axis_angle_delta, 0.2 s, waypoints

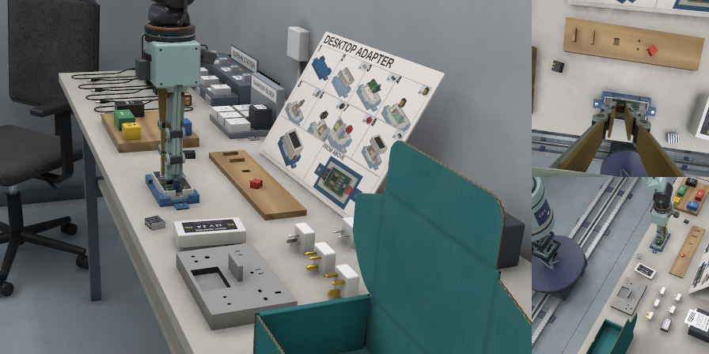R 809 164 51, 0 0 -100, 0 -100 0, 20. Camera 493 -1105 525, 35 87 -35, 93 -36 4

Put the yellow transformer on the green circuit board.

position: 0.0 0.0 0.0; gripper: 3.5
